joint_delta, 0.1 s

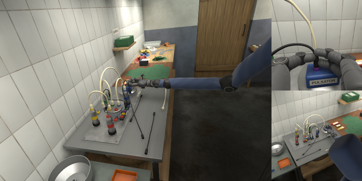R joints 9 30 27 65 -6 4 117, 833 -952 138, 88 -47 0, -46 -88 -10, 2, tips 0 -15 159, 15 3 160, -15 14 161. Torso joints 939. Base. Camera 883 288 701, -8 -88 -47, -98 15 -12

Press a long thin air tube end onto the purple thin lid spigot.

R505498496480501513495498t500516491i500488493m500485493 T499 B500500500
